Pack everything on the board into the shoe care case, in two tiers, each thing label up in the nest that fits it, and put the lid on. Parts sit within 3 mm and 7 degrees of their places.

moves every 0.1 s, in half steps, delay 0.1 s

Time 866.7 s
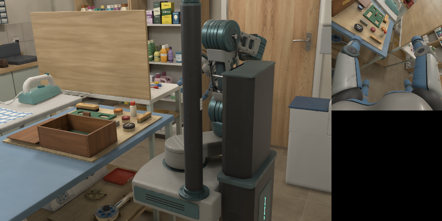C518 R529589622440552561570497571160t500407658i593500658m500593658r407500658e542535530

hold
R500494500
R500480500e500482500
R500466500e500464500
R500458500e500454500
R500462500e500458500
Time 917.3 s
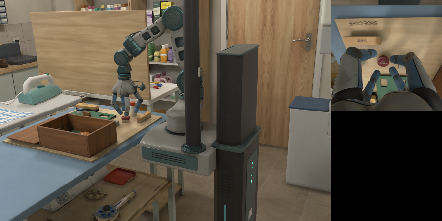C518 R448632649494599509404497472051t500452657i524500658m500522658r461500658e509526628

R500500500
hold
Rt500512500i493500500m500506500r489500500
Rt500517500
Ri492500500r489500500
Rr493500500
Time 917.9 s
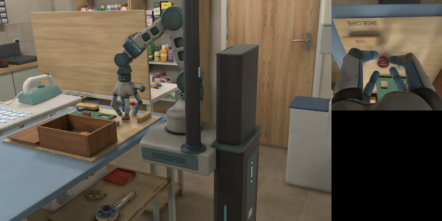C518 R448633648494599509404497473045t500462658i520500658m500526658r454500658e509526628

hold
hold
hold
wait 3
R500518498
R500536498e484512501
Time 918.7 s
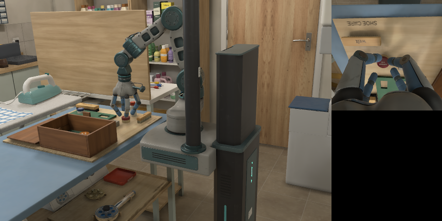C518 R448634648494599509404497473040t500469657i516500658m500528658r447500658e509526628

R500538500
R502528500
R500516500
hold
hold
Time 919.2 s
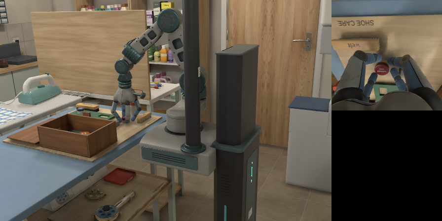C518 R448641648495599509404497473040t500469657i516500658m500528658r447500658e505529629

hold
Rt500505501i497500500m500497501r507500500
hold
Rt500506500i497500500m500497500r507500499
Rt500505499i497500500m500495499r506500499
Ri497500500m500494499
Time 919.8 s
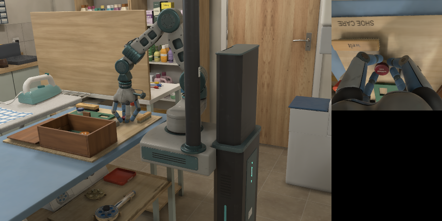C518 R449641648494599509404497473032t500474658i513500658m500526659r453500658e505529629

Ri497500500m500495499
Rt500504499i496500499m500496499r505500500
Rt500505499i496500499m500495498
Rt500506499i495500498m500493497
Rt500506499i494500497r506500499
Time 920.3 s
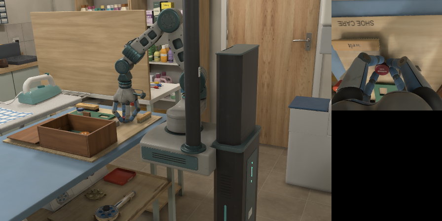C518 R449641648494599509404497473025t500478658i511500658m500522658r455500658e505529629

Ri493500497m500493497r508500499
Rt500505498m500493497
R498496498
R494480494
R487458487
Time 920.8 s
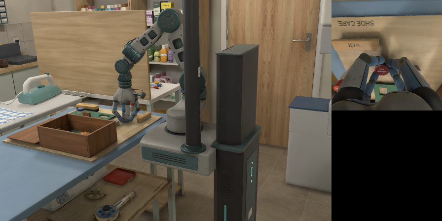C518 R448640648495599509404497473023t500479658i510500658m500521658r454500658e505529629

R467442473500498500500
R450436458
R432444443500498498500
R427456437
R431468439500498498500
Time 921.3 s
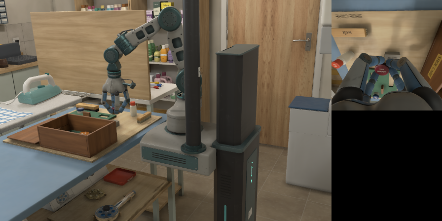C518 R437626638495599509404498471023t500479658i509500658m500521658r454500659e504527626

R440474447
R454480462
R469488475
R485494487500498500500
R494496496
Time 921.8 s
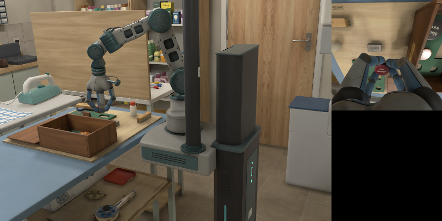C518 R424620627496599509404498471023t500479658i509500658m500521658r454500659e494528624

hold
R500500500
R500498500
R496482496
R486464489
R463466468
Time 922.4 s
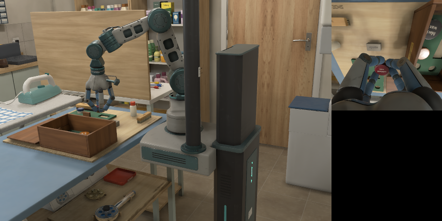C518 R423619627495599509405498470023t500479658i509500658m500521658r454500659e493528624

R438478445500498498500
R421490433
R419496430500498498500
R421496433500496500500e421524469
R427500437e427528467
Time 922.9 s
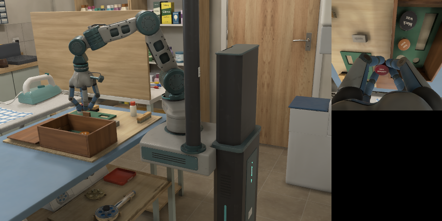C518 R408613613497600509405500469023t500479658i509500658m500521658r454500659e478530619

R442518449500498500500
R459538464
R479552483
R494560496
R502564500
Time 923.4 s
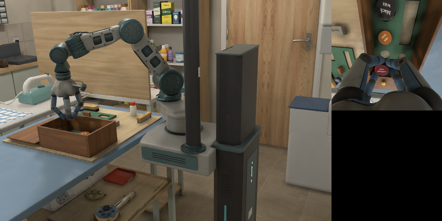C518 R394620602497600509405501467023t500479658i509500658m500521658r454500659e463537612

R502562500
R500550500
R500538500
R500520502
hold
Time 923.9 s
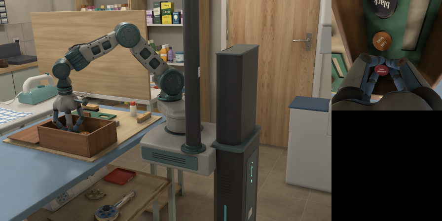C518 R394634602497600509405500467023t500479658i509500658m500521658r454500659e460540611

hold
R502504504500496502500
R502508506
R502510504498496502500
R500512502
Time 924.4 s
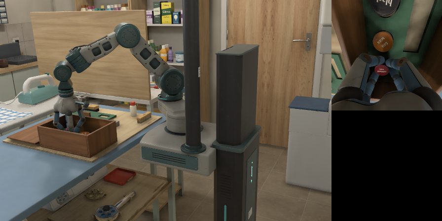C518 R394636602496600509406499466023t500479658i509500658m500521658r454500659e460540612

R500508500500500500500
hold
hold
hold
Rt500496499i503500500m500503500r496500500
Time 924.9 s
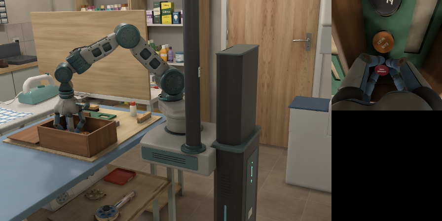C518 R394637603495600508406499465023t500479658i509500658m500521658r454500659e460541612

Rr494500500
Rt500496499i503500500
Rt500494500i503500500m500503500r497500500
Ri503500500m500503499r500500499
Rt500497501i503500500m500503500r502500499
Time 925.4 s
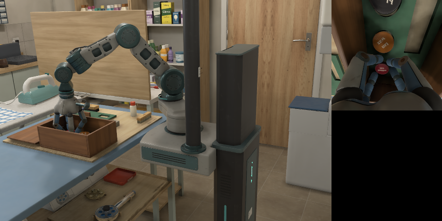C518 R394637603495600508406499465032t500473657i513500658m500524658r449500658e460541612

Rm500504500
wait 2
R500478500
R500454500
R502430502500498500500
R506418506500496500500
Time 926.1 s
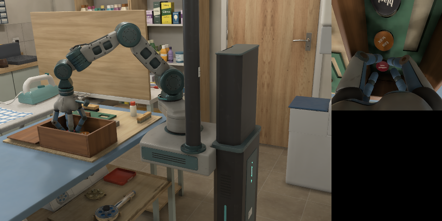C518 R394633603495600508406498465038t500471658i515500658m500528657r451500658e462539612

R515414513500492498500
R527422521498488498500
R542442538498478496500
R560466553498470496500
R570496559498466496500
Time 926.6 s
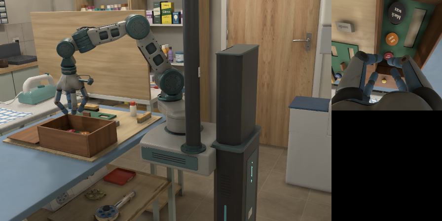C518 R400613607495600507410499455038t500471658i515500658m500528657r451500658e472532616

R573520561498464494500
R571538563496462494500
R571548563496462496500e555500526
R573552563496464496500
R572552559496464496500
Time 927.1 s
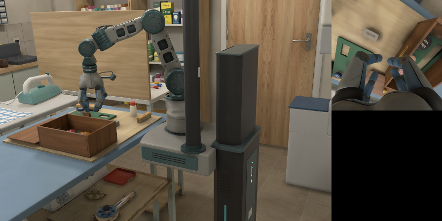C518 R419619624497600503430500428038t500471658i515500658m500528657r451500658e488529624

R562548553498468496500
R552546544498474496500
R535538530498484498500
R519530517500490498500
R508516508
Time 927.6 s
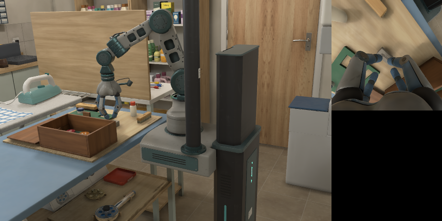C518 R434631636500600500451500413038t500471658i515500658m500528657r451500658e496529628

hold
hold
hold
Rt500487500i507500500m500509500r511500500
Rt500486500r510500501
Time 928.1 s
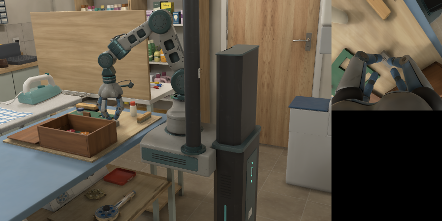C518 R435633637500600501453501412039t500471658i515500658m500529657r451500658e495529629

Ri507500500m500509500r510500501
Ri507500499m500509500r510500500
Ri507500499r510500499
hold
hold
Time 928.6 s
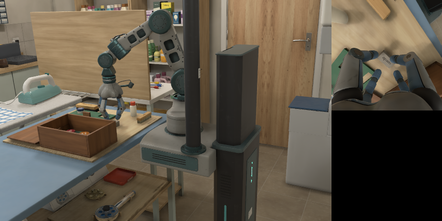C518 R435633637500600501453501412065t500457658i526500657m500542658r467500658e495529629

hold
hold
R502518500
R502536500498500500500
R502538500
R500528500
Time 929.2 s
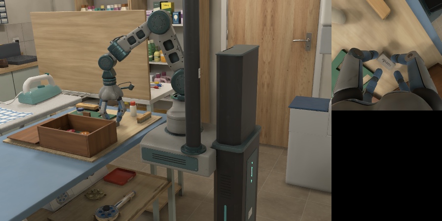C518 R435637637500600500453500412067t500457658i528500657m500543658r469500657e493530629

R502514500
hold
R500500500
hold
Rt500508500i497500501m500496501r503500501
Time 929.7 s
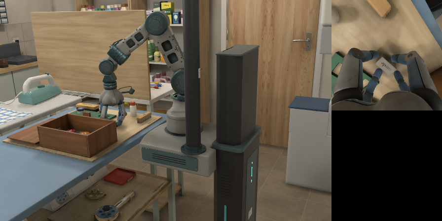C518 R435641637500600500453500412067t500457658i528500657m500543658r469500657e491531629

Rm500496501
Rm500495500r503500501
Ri497500500m500494499r504500500
Ri496500500r504500500
Ri496500500m500495499r505500499
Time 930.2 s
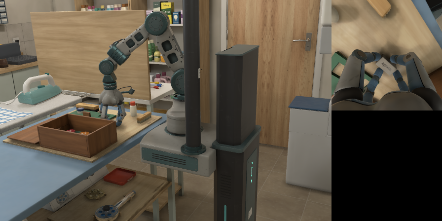C518 R435641637500600500453500412054t500465658i525500658m500538658r473500658e491531629

Rt500502499i496500500m500494499r505500499
Rm500493499r506500499
Rt500503498m500493498
Rt500504498i497500499m500492498r507500498
Ri495500498m500493498r508500497
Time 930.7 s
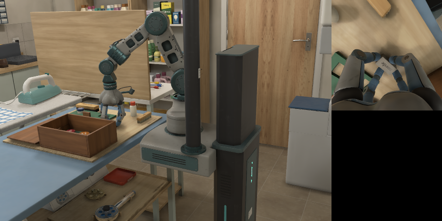C518 R435641637500600500453500412052t500465657i522500658m500536658r476500659e491531629

Rt500505499r507500497
hold
R500498502500502500500
R498484506500508500500
R493470512500516502500
R491470516500524502500
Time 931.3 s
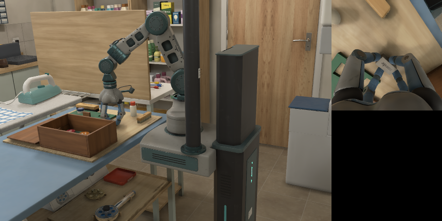C518 R435638638500600500449500414052t500465657i521500658m500536658r476500659e492531629

R489478522500530500500
R489486522500528498500
R489492518500526500500
R493498512500520500500
R494498510500514500500
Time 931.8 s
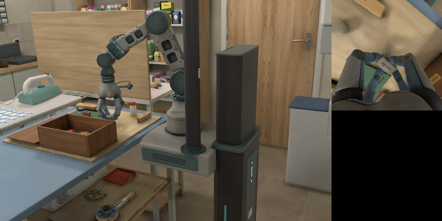C518 R432634643500600500430499429052t500465657i521500658m500536658r476500659e492530631

hold
R500500502
hold
hold
R498500504502506500500
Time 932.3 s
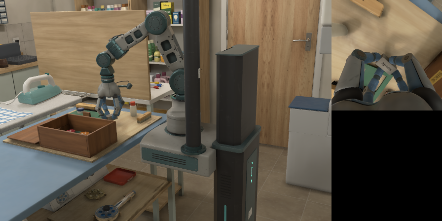C518 R432634644500600500427500432052t500465657i521500658m500536658r476500659e492531631

R494500510502516500500
R489498518500524500500e498510508
R489498524500530500500
R491498526500534500500
R485500525500536500500
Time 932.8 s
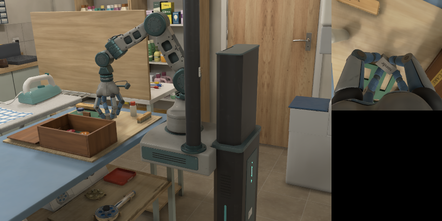C518 R430634648500600500415500447052t500465657i521500658m500536658r476500659e490532632

R485498525500536500500
R487496525500536502500
R487498525502538502500
R485500525502538500500
R487498525500536500500
